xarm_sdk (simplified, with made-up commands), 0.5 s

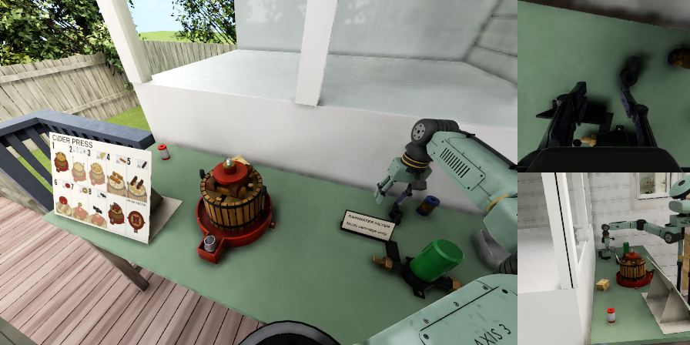R 806 -217 876, 0 0 -100, 17 -99 -1, 56. Base. Head 22 40. Camera 235 32 1353, 71 29 -64, 38 -93 0
arm.set_servo_cartesian([805.7, -217.4, 876.4, -179.7, 0.0, 9.5])
arm.set_gripper_position(398)
base.move(0.0, 0.0, 0.0)
head.move(22.0, 39.9)

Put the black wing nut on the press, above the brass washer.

arm.set_servo_cartesian([826.4, -271.9, 855.6, -180.1, 0.1, -0.4])
base.move(0.0, 0.2, 0.0)
head.move(21.9, 39.9)
